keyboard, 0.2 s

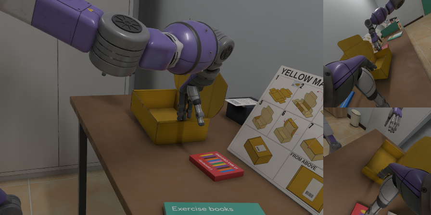R 105 310 884, 9 98 -19, -37 21 90, 96, tips 15 -12 123, 21 104 125, 5 105 125, -13 107 122. L -145 268 1201, 16 98 -12, -77 20 60, 96, tips 15 12 123, 21 -106 124, 4 -106 125, -13 -107 122. Base. Camera 1172, 3 31 95, 100 -8 0

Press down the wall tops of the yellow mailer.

R> middle 0 0 1 L> x1
